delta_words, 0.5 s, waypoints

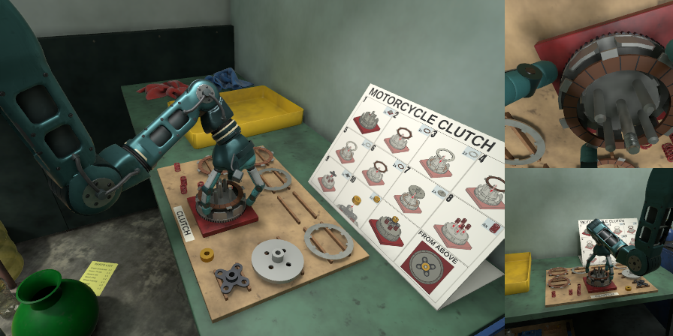R -37 470 583, 0 100 -1, -93 0 37, 112, tips 0 -38 152, 65 38 153, -69 40 152. Base. Camera 546, 1 56 83, 100 -1 0

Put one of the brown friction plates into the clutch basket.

R down 14 close 15t500501500i490495502m509496503
